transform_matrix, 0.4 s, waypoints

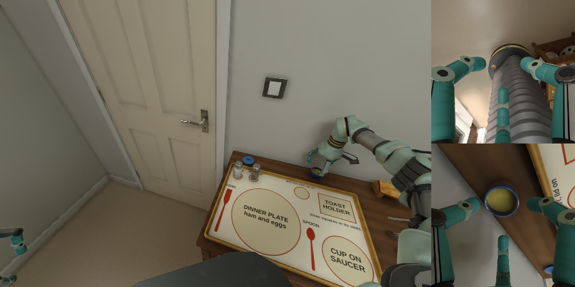R 486 -629 71, 9 -4 -100, 10 99 -3, 71, tips 0 -43 147, 38 22 147, -38 22 147. L 338 411 190, 0 0 -100, 94 -35 0, 53, tips 0 35 146, 30 -18 147, -30 -17 146. Base. Head -15 40. Camera 107 -24 652, 74 -20 -64, -27 -96 0
right matrix: -0.992 0.096 0.086 0.486 0.092 0.995 -0.043 -0.629 -0.090 -0.035 -0.995 0.071; gripper: 0.071; thumb: 0.000 -0.043 0.147; index: 0.038 0.022 0.147; middle: -0.038 0.022 0.147
left matrix: 0.350 0.937 0.001 0.338 0.937 -0.350 0.000 0.411 0.000 0.001 -1.000 0.190; gripper: 0.053; thumb: 0.000 0.035 0.146; index: 0.030 -0.018 0.147; middle: -0.030 -0.017 0.146
base: 0.000 0.000 0.000
head: -0.270 0.698

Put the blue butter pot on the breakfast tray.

right matrix: -0.982 0.165 0.087 0.484 0.160 0.985 -0.059 -0.638 -0.096 -0.044 -0.994 0.063; thumb: 0.000 -0.044 0.147
left matrix: 0.350 0.937 0.001 0.338 0.937 -0.350 -0.002 0.411 -0.001 0.002 -1.000 0.190; gripper: 0.054; middle: -0.030 -0.018 0.146
head: -0.270 0.696
